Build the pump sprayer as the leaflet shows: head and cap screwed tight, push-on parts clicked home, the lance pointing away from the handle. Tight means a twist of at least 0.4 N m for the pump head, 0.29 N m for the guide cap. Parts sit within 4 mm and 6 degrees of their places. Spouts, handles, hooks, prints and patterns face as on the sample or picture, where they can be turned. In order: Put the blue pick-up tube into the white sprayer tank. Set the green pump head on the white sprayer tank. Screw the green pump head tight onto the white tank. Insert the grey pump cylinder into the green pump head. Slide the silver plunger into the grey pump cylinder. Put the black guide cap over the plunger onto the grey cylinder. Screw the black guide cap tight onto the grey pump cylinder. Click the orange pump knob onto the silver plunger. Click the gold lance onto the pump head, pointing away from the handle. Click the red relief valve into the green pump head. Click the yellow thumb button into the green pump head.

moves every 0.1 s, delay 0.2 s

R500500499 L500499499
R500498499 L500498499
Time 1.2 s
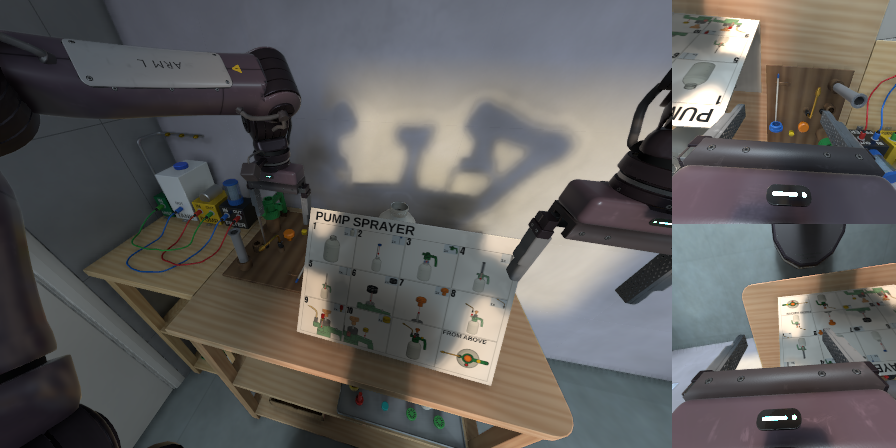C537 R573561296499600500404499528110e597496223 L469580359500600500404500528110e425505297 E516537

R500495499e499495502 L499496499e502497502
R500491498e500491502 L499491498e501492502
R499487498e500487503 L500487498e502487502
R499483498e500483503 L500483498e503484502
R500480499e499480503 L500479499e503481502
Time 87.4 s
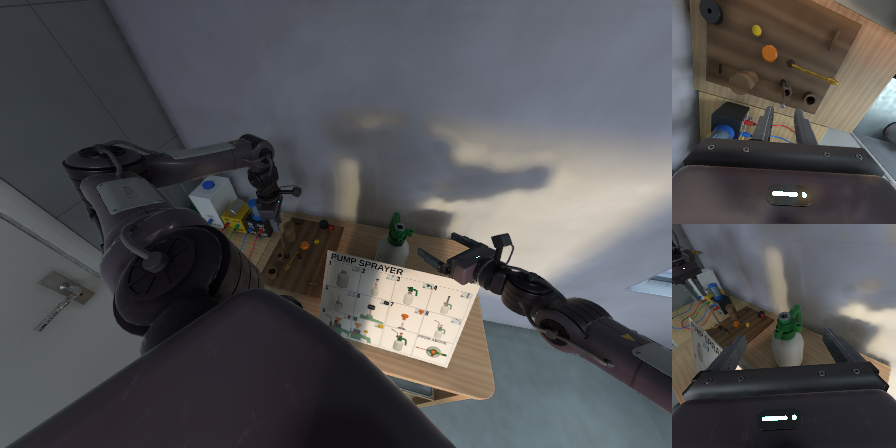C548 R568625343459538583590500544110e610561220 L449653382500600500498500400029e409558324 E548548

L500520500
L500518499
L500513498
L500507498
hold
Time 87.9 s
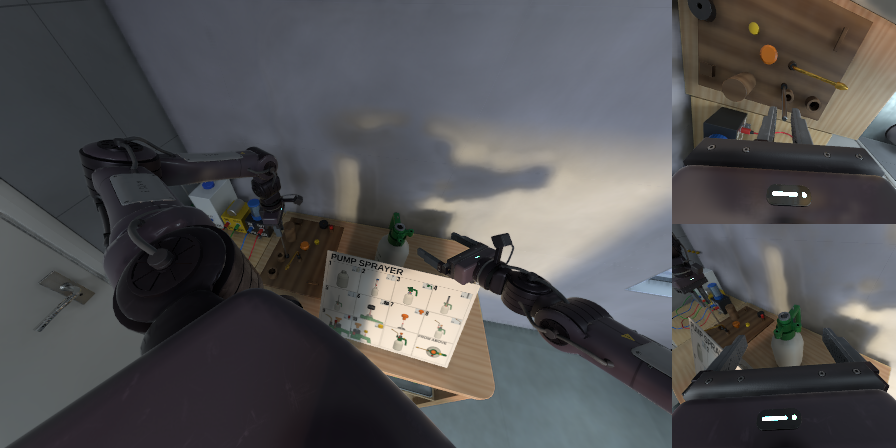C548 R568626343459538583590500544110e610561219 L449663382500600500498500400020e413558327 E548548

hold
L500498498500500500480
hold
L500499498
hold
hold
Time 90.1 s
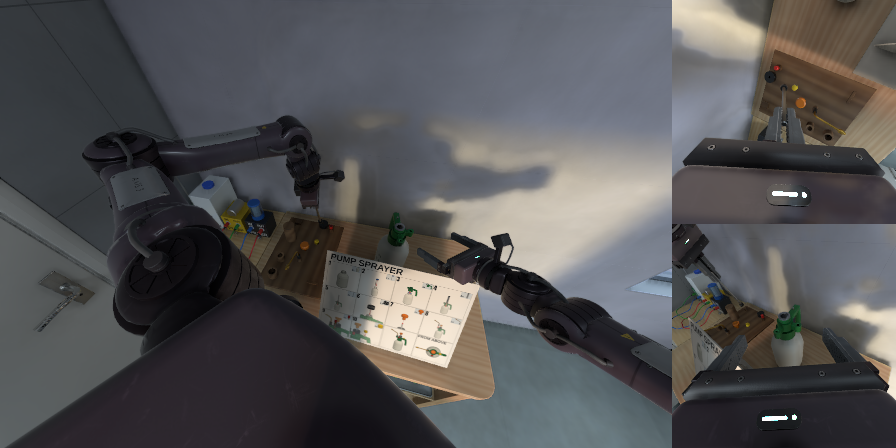C548 R568626343459538583590500544110e610561219 L486631388506594534500534406006e415556330 E548548

L556469493499500495500e540485524
L556469490497500497500e545480523
L555469487495501498500e548478520
L555469483493501499500e551472515
L554470481491501500500e556463509
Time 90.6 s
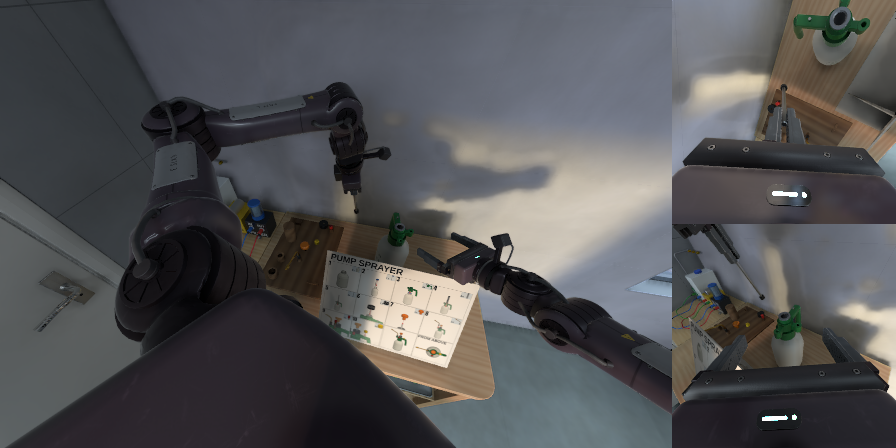C548 R568625343459538583590500544110e610560219 L517614385515594532502532405006e434549343 E548548

L552471481490501502500e561455501
L551474480489500504500e568455493
L543482482488500508500e572463486
L533492484487500510500e572476481
L519503489490500507500e553489485
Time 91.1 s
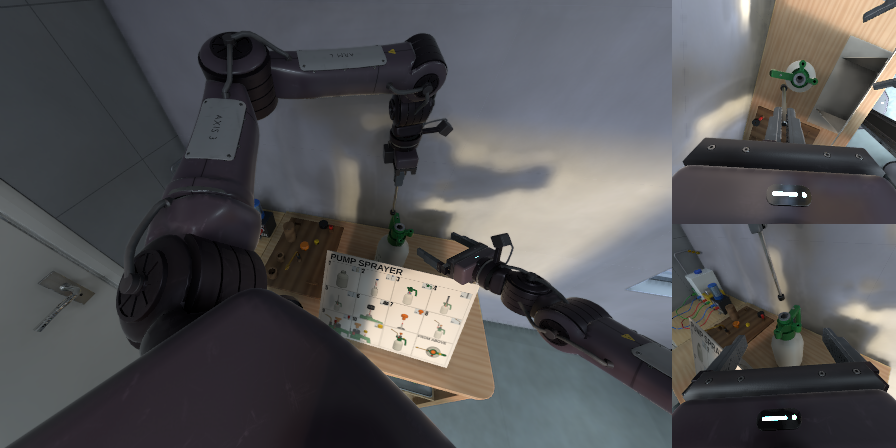C548 R568625343459538583590500544110e609561219 L546600376510599513500513401006e464528345 E548548

L506511494495500504500e529498491
L498508497
L497502498
hold
L499500498499500500500
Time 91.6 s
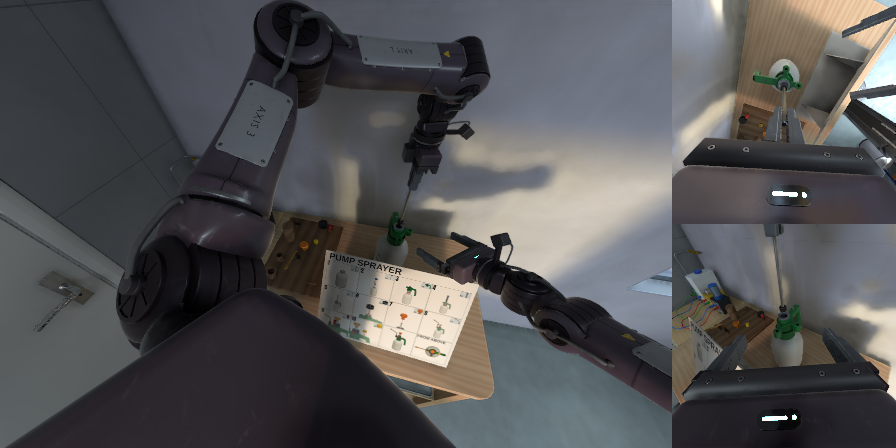C548 R567625343459538583590500544110e609560219 L552602372500600501500501400006e484521339 E548548

hold
hold
hold
hold
hold
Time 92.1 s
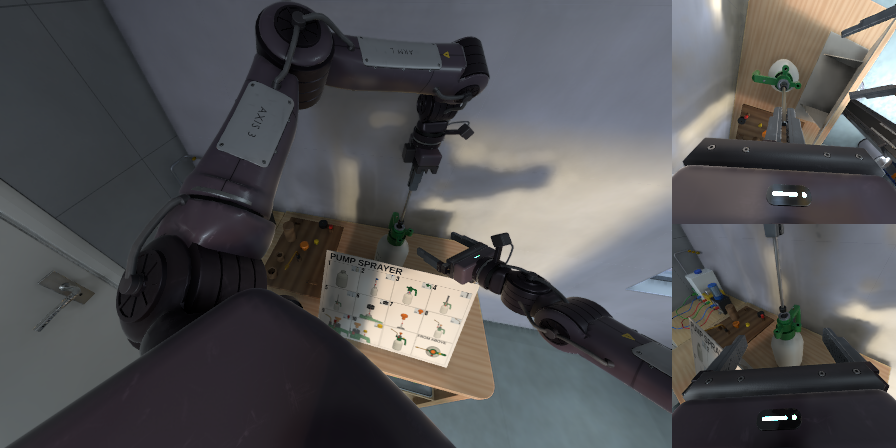C548 R567625343459538583590500544110e609560220 L553602373500600500500500400006e485521339 E548548

hold
L500504499
L501509499
L500512499
L500513498
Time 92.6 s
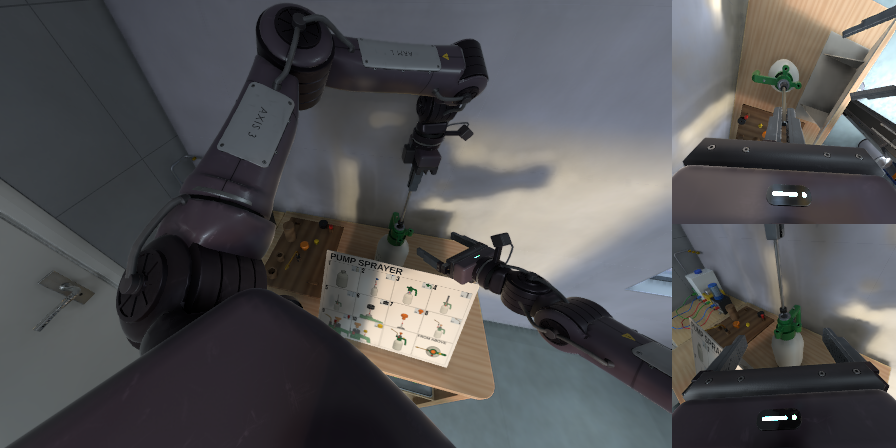C548 R567625343459538583590500544110e609560220 L553603373500600500500500400006e485522340 E548548

L499517498
L499522498
L499531498
L499537499
L499539499
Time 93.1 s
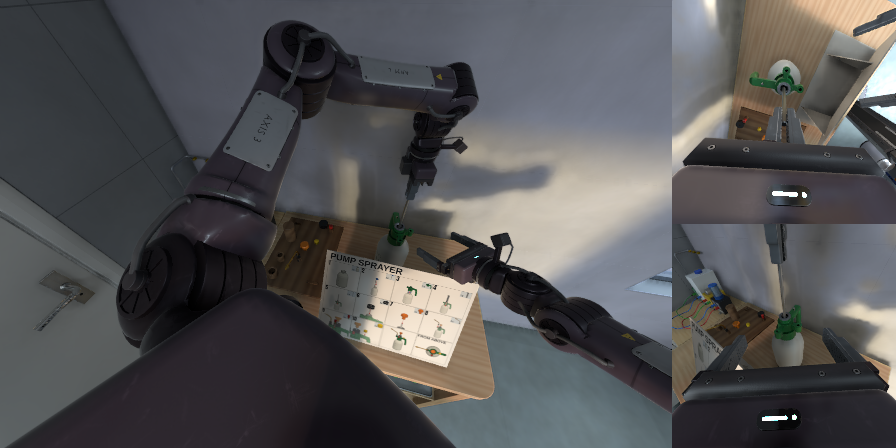C548 R568625343459538583590500544110e609560220 L553612373500600500500500400006e486526342 E548548

L499538499
L499537499
L498535498e506524505
L498529498
L499523498
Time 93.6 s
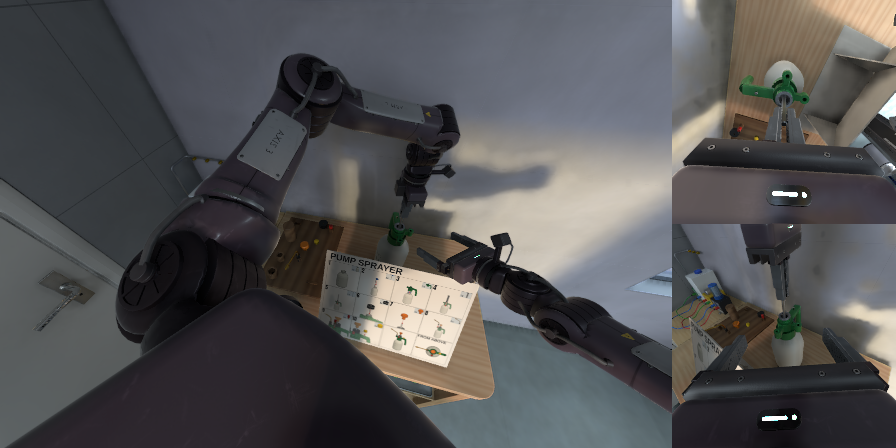C548 R568625343459538583590500544110e609561220 L553631373500600500500500400006e488535344 E548548

L499519498
L499516498
L499510498
hold
L499504499
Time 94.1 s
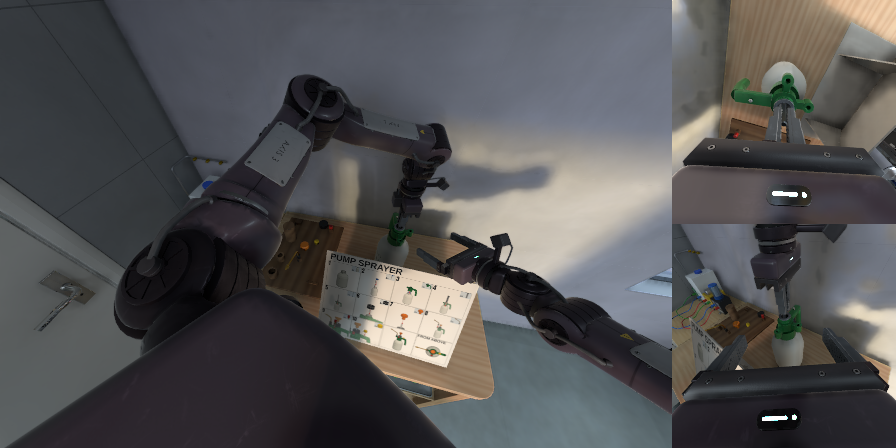C548 R568625343459538583590500544110e609561220 L553640373500600500500500400006e489541346 E548548

L498500499
L498499498
L499499498
hold
hold
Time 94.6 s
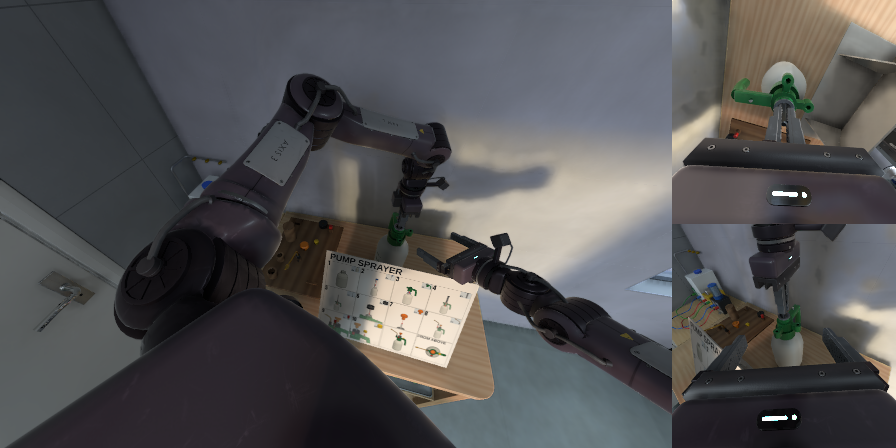C548 R567626343459538583590500544110e609561220 L553639373500600500500500400006e488541345 E548548

L499499498500500500516
hold
hold
hold
hold
L499499498
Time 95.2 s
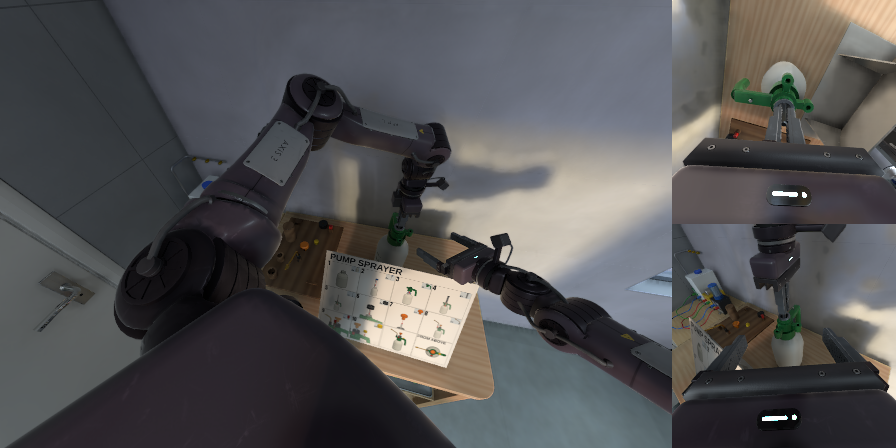C548 R567625343459538583590500544110e609561220 L553639373500600500500500400009e488541345 E548548

hold
hold
L499490498
L499480499500499500500
L495472501500492500503
L489469505501482500507
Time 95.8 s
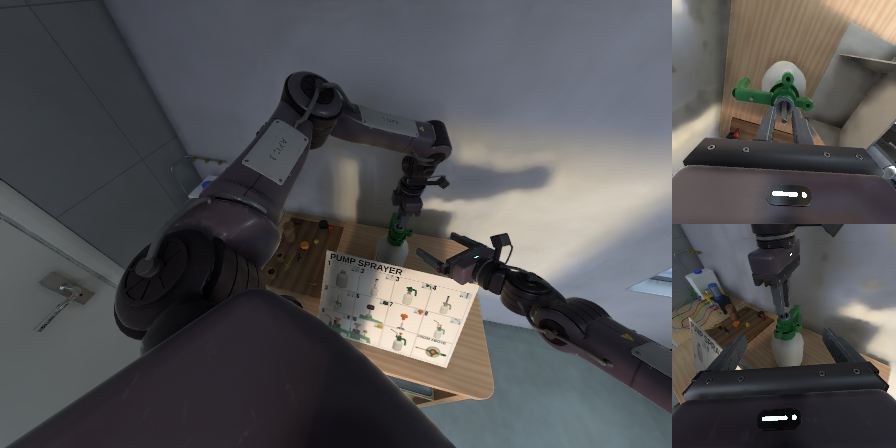C548 R567626343459538583590500544110e609561219 L553637373500600500500500400022e487540345 E548548

L482474511501468500500
L477482516500457500512
L474487518500452500500
L474489518500451500509e488501502
L474491517500451500500e490498501
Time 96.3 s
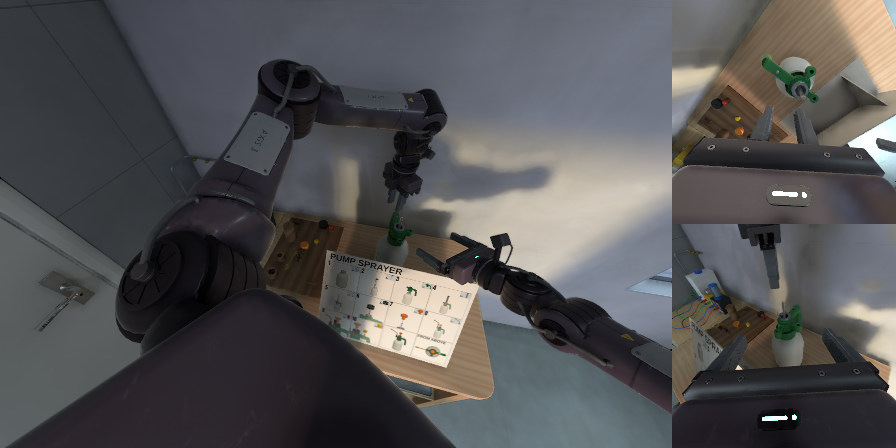C548 R567625343459538583590500544110e609561220 L545624379501600501552500415034e480537346 E548548

L475492517500451500505e491497500
L475494516501451500500e492500501
L475496516501451500505e492505502
L475499516500452499500e493506502
L476502517500452499505e496504501
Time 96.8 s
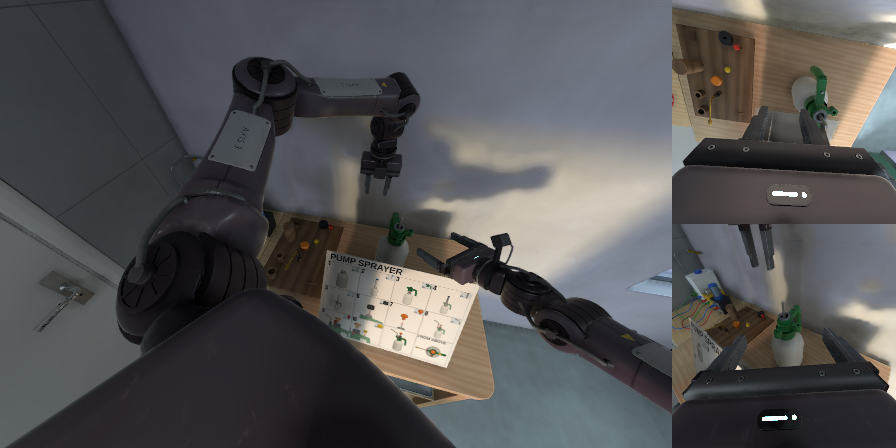C548 R568625343459538583590500544110e609561219 L531620390500600501600500491050e471536347 E548548

L477504517501451500500e497506501
L478506515501451500505e498509502
L477508514500451499500e496511502
L477509514500451499504e498512502
L477512515500451499500e500513502
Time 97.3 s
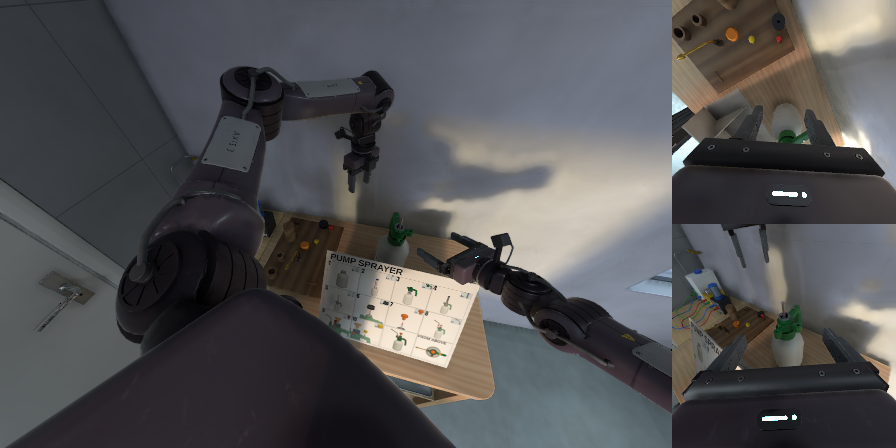C548 R568625343459538583590500544110e609561219 L518623400500600502567499574060e465539348 E548548

L478514515501452499500e501513502
L478516514501452499500
L479517514501451499500
L479517514500451499500
L479518514500451499500
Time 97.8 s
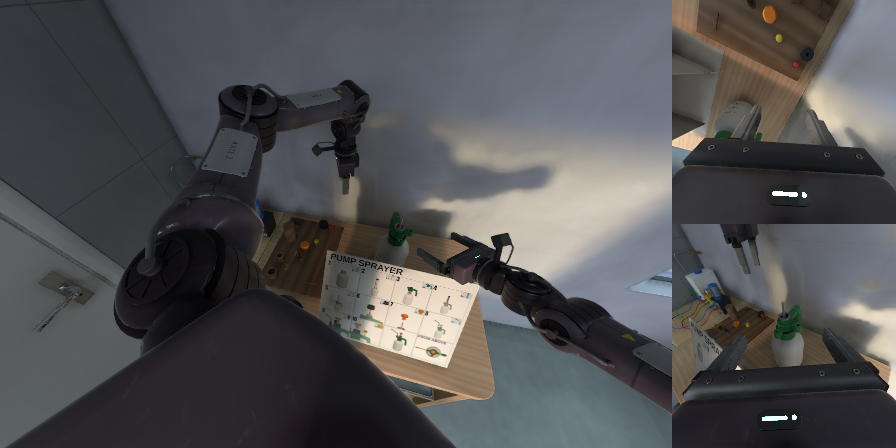C548 R568625343459538583590500544110e610560219 L506631409500600503480497598064e461546349 E548548

L478519514501451499500
L477518515501452498500
L474518516501452498500
L474518515500455499500e534518498
L478514512500468499500e539519496
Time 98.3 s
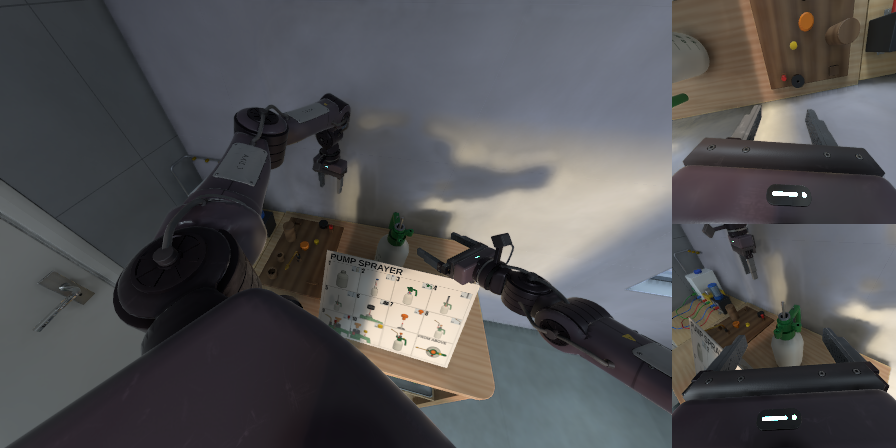C548 R568625343459538583590500544110e610560219 L494641419500600503409499542064e464555350 E548548

L485504510502483499500
L492500503502493500500
hold
L498498495500500500500
L498498495
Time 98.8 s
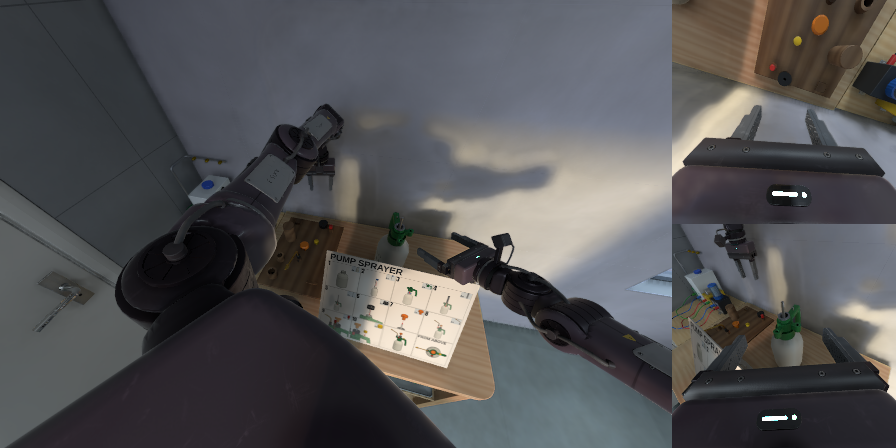C548 R568625342459538583590500544110e609560219 L485647426500600504400500502064e476562348 E548548

hold
hold
hold
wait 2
L499500494
Re499501503 L499503495e503507499
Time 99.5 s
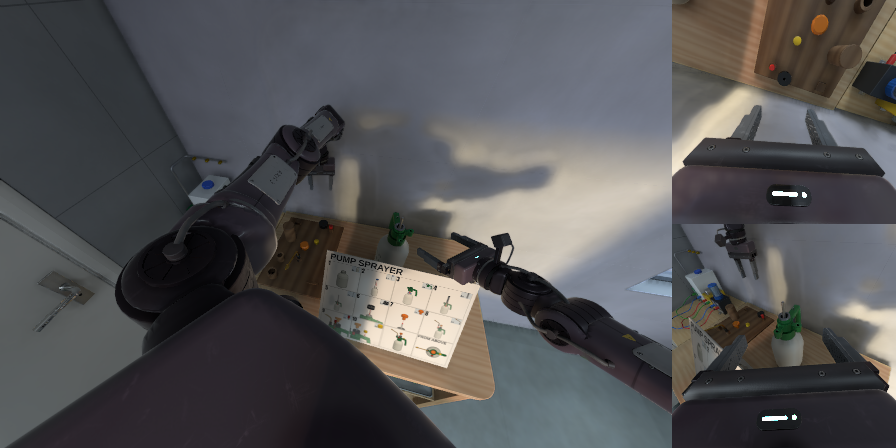C548 R568625343459538583590500544110e609560219 L485646426500600503400500502064e477563348 E548548

Re499502502 L499506495e503511499
Re500505501 L499508495e503512499
R500497498e500506500 L499509495e502512499
R500497498e500506500 L499511495e502514500
Re500508500 L499513495e502516500
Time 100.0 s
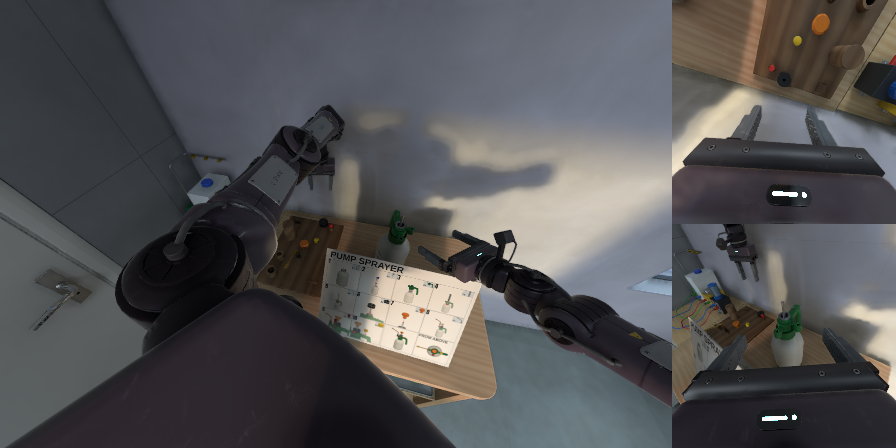C548 R568623343459538583590500544110e610558219 L485647426500600503400500502064e478563348 E548548

Re500509500 L500514495e502518500
Re500509500 L500516495e502520500
Re500510499 L500517495e502521500
Re500510499 L499518495e502521500
Re500510499 L499519495e502521499
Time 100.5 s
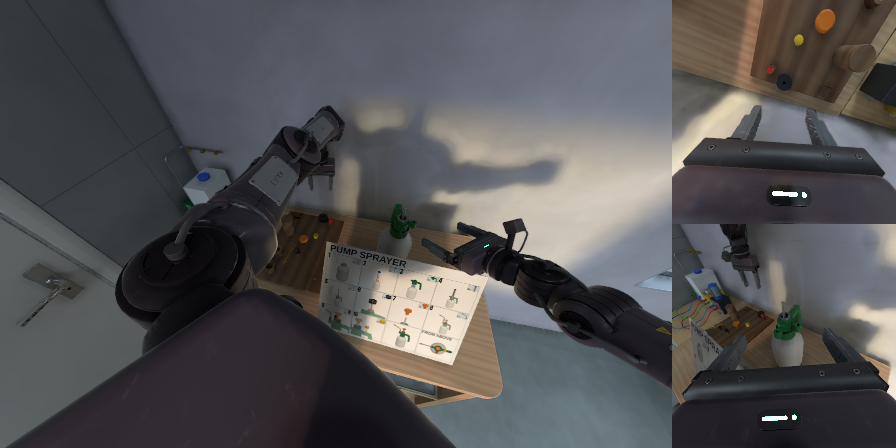C548 R568614343459538583590500544110e611553217 L485647426500600503400500502064e478563348 E548548

Re500510499 L499520495e502521499
Re499510500 L499520495e502521499
Re499510500 L500518495e502520500
Re499510500 L500517495e502520500
Re499510500 L499517495e501520500
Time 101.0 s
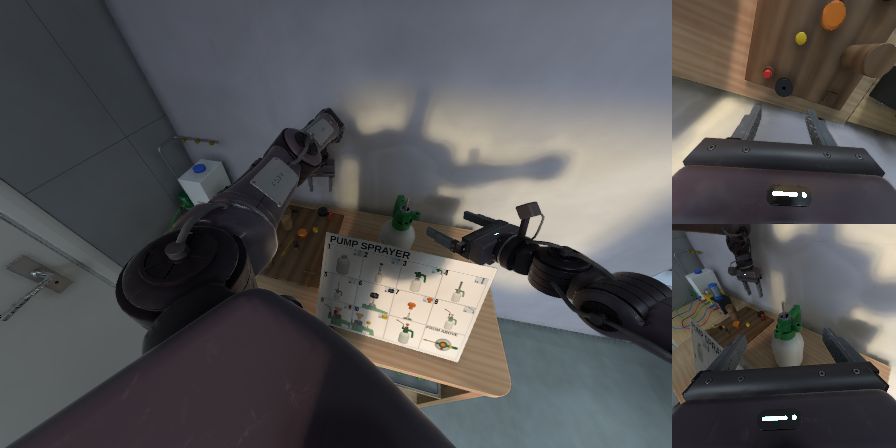C548 R568603343459538583590500544110e611548215 L485648426500600503400500502064e478564348 E548548

Re499511500 L499517496e501521500
Re499512499 L499517496e502522500
Re499513499 L500517495e502522500
Re498512500 L500516495e501520500
Re498511500 L499514496e501518500
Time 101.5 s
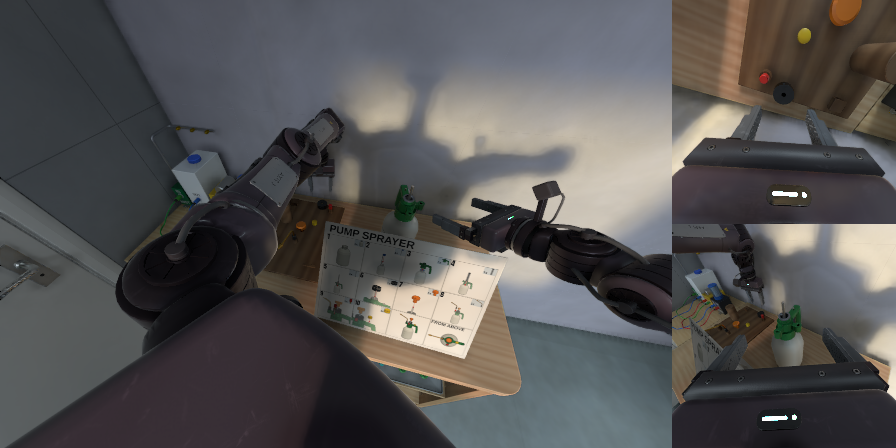C548 R568592343459538583590500544110e611542213 L485648426500600503400500502064e478564348 E548548

Re498510501 L499512496e502516500
Re499509501 L500510495e502514500
R500500498e499507502 L500508495e502511500
Re499506502 L499506495e501509500
L499505495
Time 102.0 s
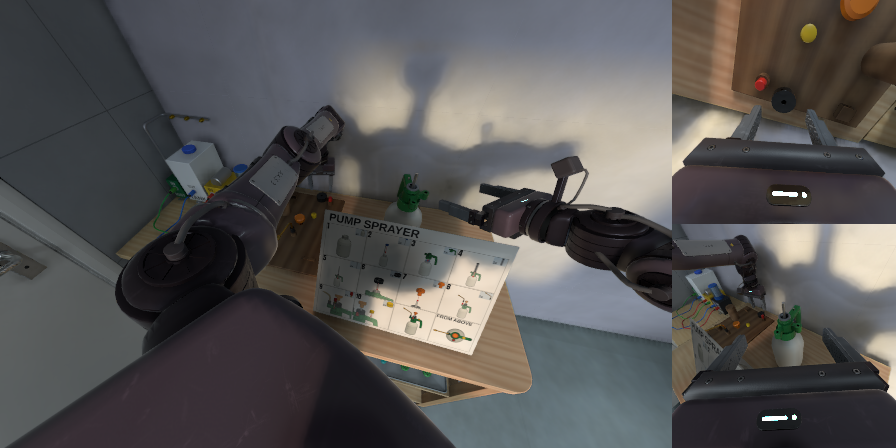C548 R568582343459538583590500544110e611537211 L485646426500600503400500502064e478563348 E548548

hold
hold
hold
L500504495501500500496
L500510495501500500493e499506500
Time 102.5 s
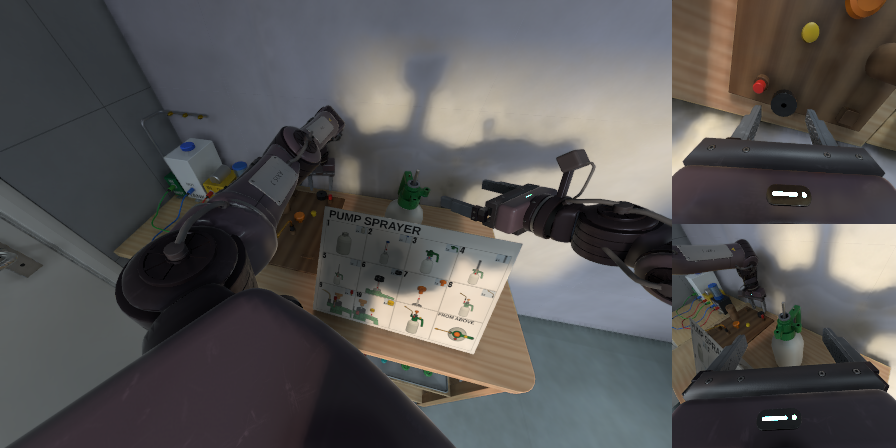C548 R568580343459538583590500544110e610536211 L485647426500600503400500502064e478563348 E548548

R500500499 L499514496e500509499
L499516496e503511498
L499514496e504511498
L500510496
L500505495
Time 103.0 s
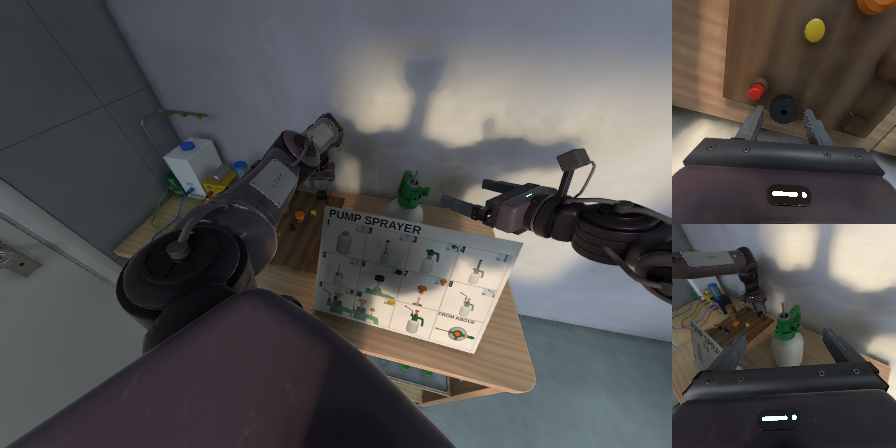C548 R568580343459538583590500544110e610536211 L485653426500600504400500502057e477566348 E548548

hold
hold
L499498496500500500493
hold
hold
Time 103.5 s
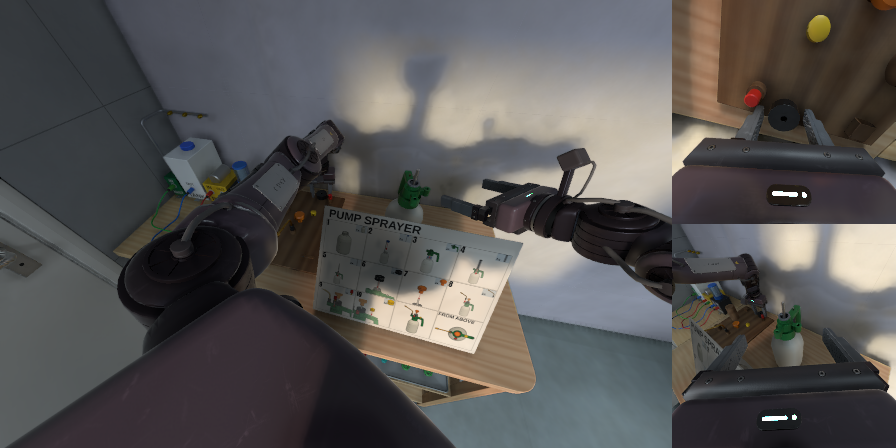C548 R568580343459538583590500544110e610536211 L485656426500600504400500502057e478568348 E548548

hold
hold
L500498496500500500493
hold
L499498496501500500493
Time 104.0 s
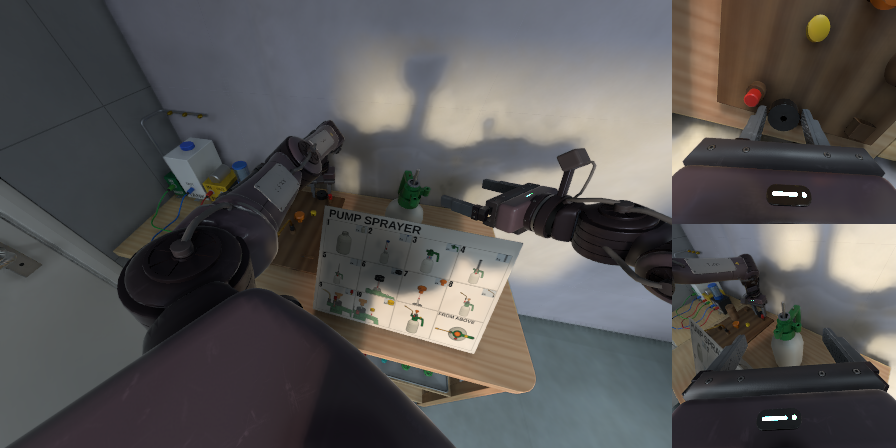C548 R568580343459538583590500544110e610536211 L485656426500600504400500502050e478568348 E548548

hold
hold
L500499495
L500499495500500500493
L500499495500500500504
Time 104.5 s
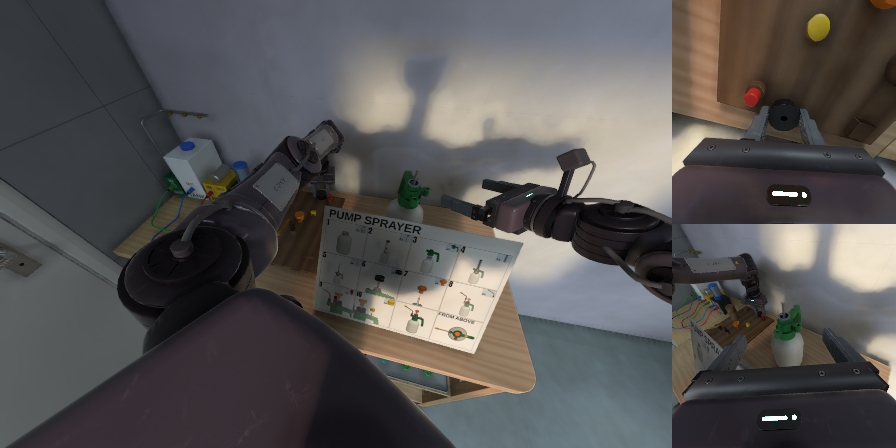C548 R568580343459538583590500544110e610536211 L485656426500600504400500502042e478568348 E548548

hold
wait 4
L500498496
R500500498e500499503 L499495496e502498499
Re500497504 L499490496e502494499
Re500495505 L499487496e502490499
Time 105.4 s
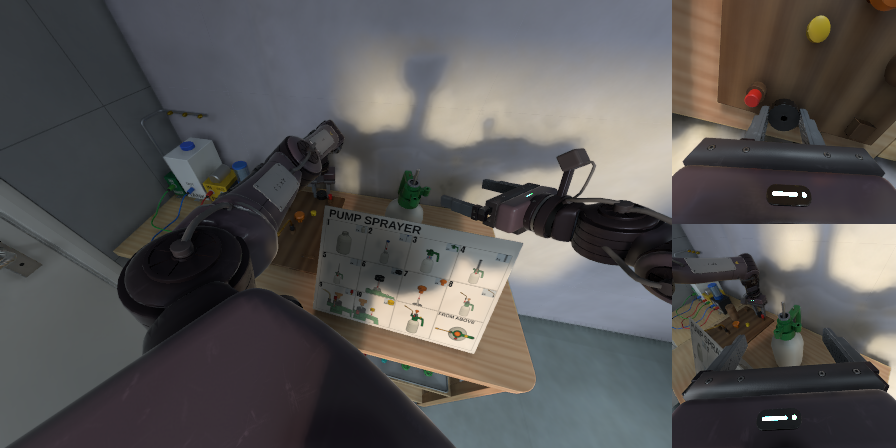C548 R568580343459538583590500544110e610536211 L485656426500600504400500502042e478568348 E548548

Re500495506 L499484496e502487499
Re500493506 L500482495e502485499
Re500492506 L500480496e502483500
Re500492507 L499479496e501482500
Re500492507 L499479495e502482499
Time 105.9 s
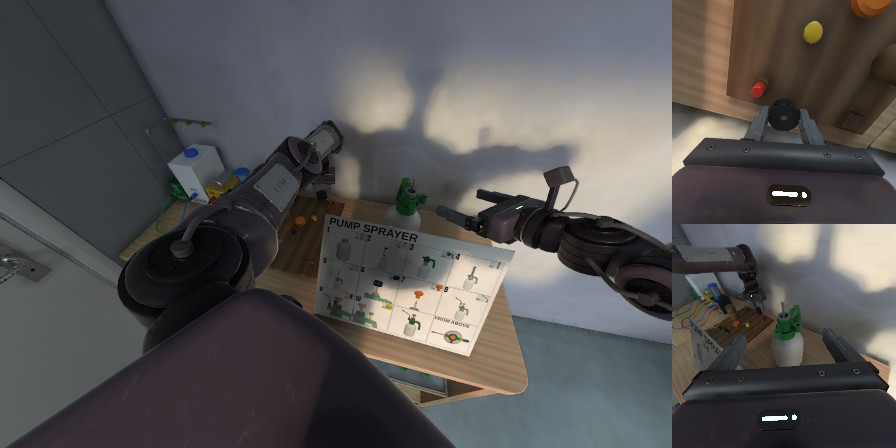C548 R568588343459538583590500544110e611540212 L486656426500600504400500502042e478569348 E548548

R499500498e500493507 L499480495e502483499
Re499493506 L499481495e502484499
Re499494506 L499483495e502487499
Re499495505 L499486496e502490499
R500498498 L500490496e502493500
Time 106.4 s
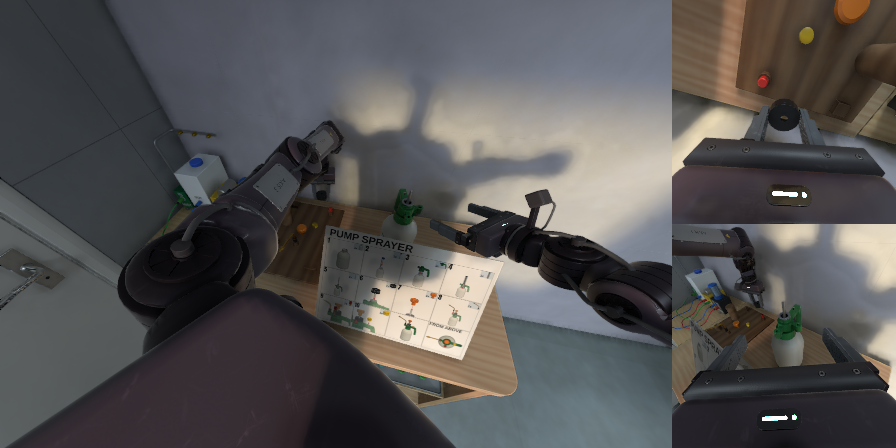C548 R568599343459538583590500544110e611546214 L485656426500600504400500502042e478569348 E548548

L500493495e502496500
R500499498 Le502500500
hold
L499498496
hold
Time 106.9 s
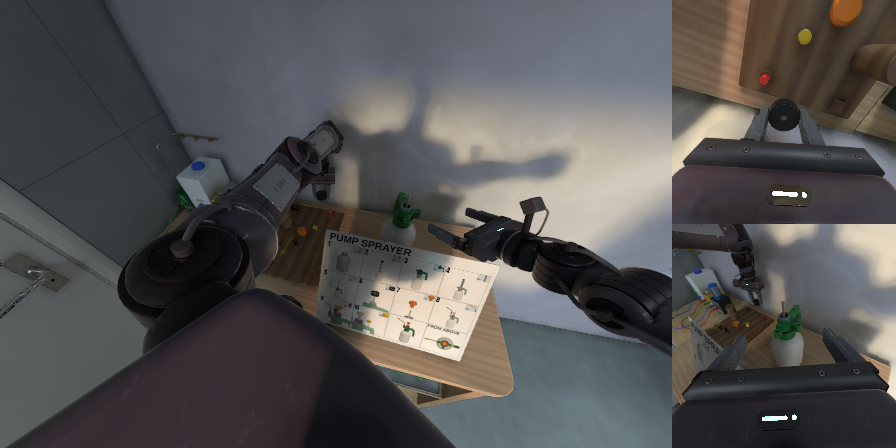C548 R568602343459538583590500544110e611546215 L485656425500600504400500502042e478568348 E548548

hold
L501489494e494489503
L504479492500500500500e486477505
L511469485499501500500e479468505
L520463478499502500500e476468503
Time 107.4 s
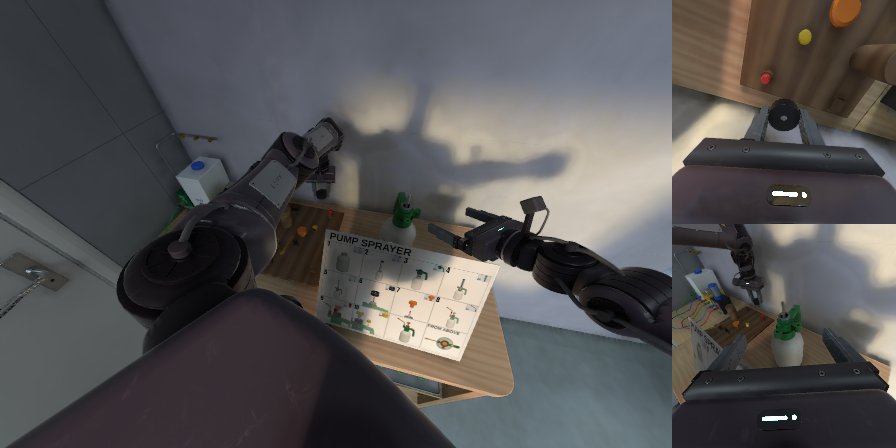C548 R568602343459538583590500544110e611546214 L486653425500600504400500502042e476566348 E548548

L528458472499503500500e480472502
L534458468499504500500
L537458468499504500500
L537461468499504500500e506478498
L538462468499504500500e514476498
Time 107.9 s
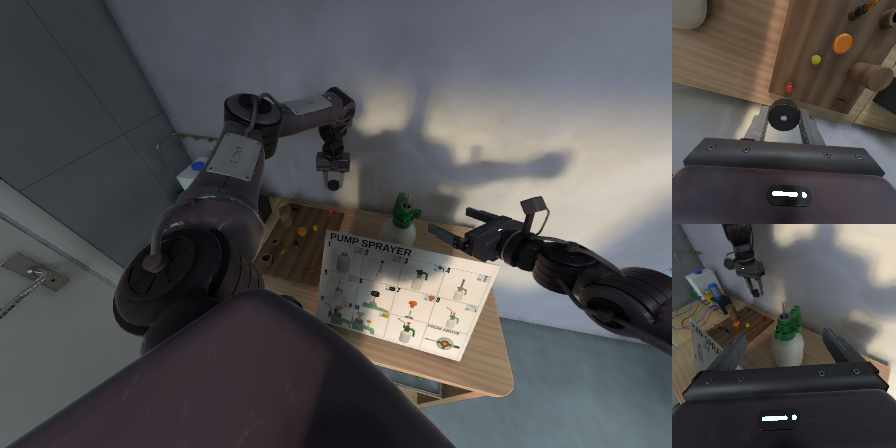C548 R568602343459538583590500544110e611546215 L500633414500600503400500507042e462549350 E548548

L539463467499504500500e517474496
L540465466499504500500e522474495
L540467466499504500500e526476494
L541470465499504500500e528477492
L543472464499504500500e531478490
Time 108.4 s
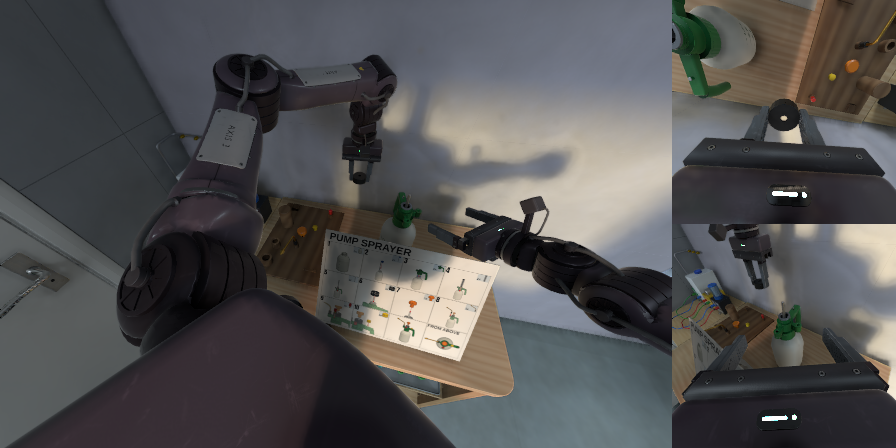C548 R568602343459538583590500544110e611546215 L521613397500600502401500514042e465535347 E548548

L544475464499504500500e533480488
L544479464499504500500e536483487
L541486466499504500500e535487486
L535494470499503500500e531494489
L521504481
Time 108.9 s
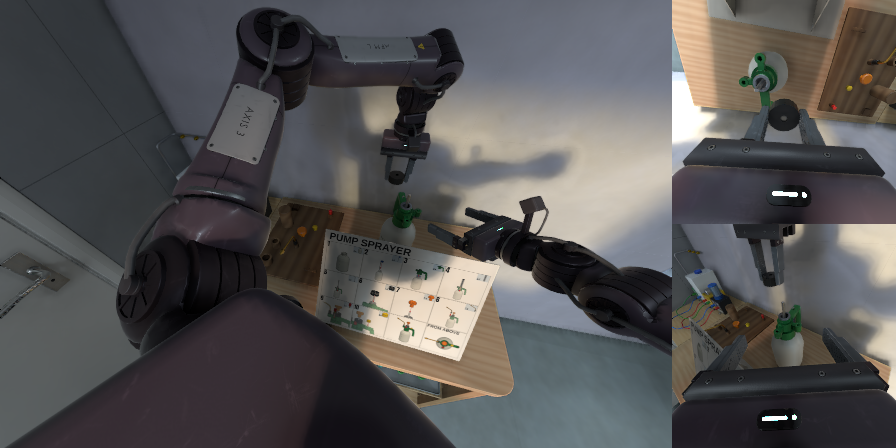C548 R568602343459538583590500544110e611546215 L545600379500600501402500521042e479523342 E548548

L507512493500501499500
L499511498
hold
hold
hold
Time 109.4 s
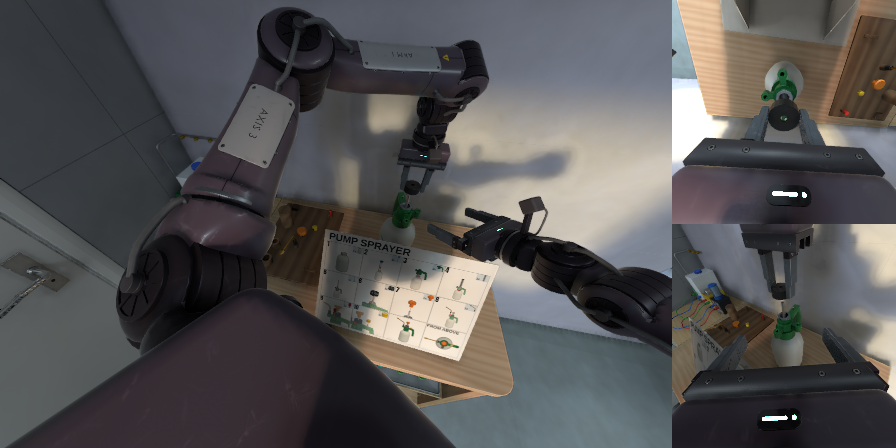C548 R567602343459538583590500544110e611547215 L553603372500600500403500524042e485523340 E548548

hold
hold
hold
hold
L500504500501500500500
L500509500503500499500
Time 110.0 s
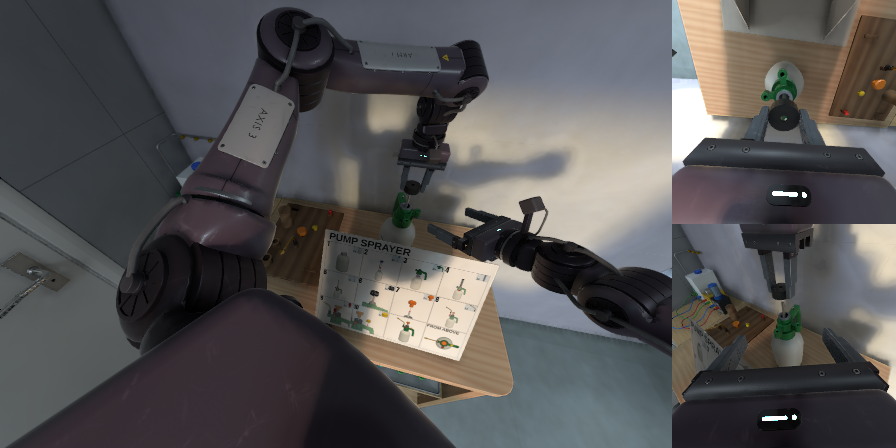C548 R568602343459538583590500544110e611546215 L553603372500600500403500524042e485523340 E548548

L500510500503500499500
L499509499502500500500
L499509499
L500510499
L500512499
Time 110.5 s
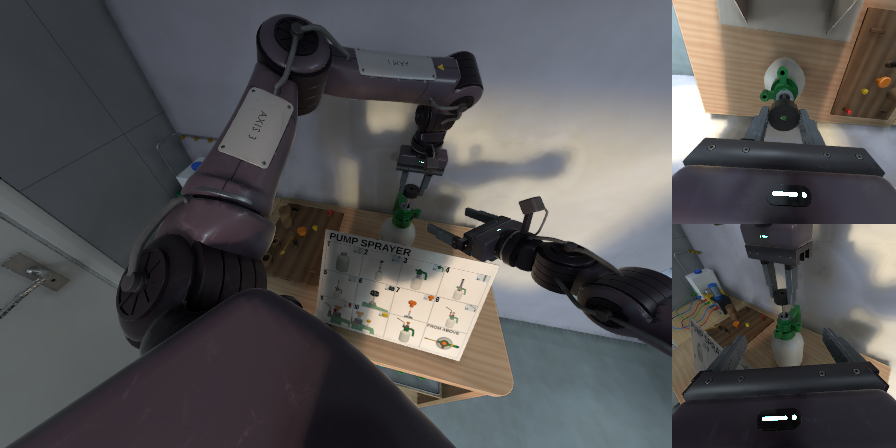C548 R568602343459538583590500544110e611546215 L553607373501600503403500524042e484524341 E548548

L500513498
L500512498
L499511498
L499510498
L499509498
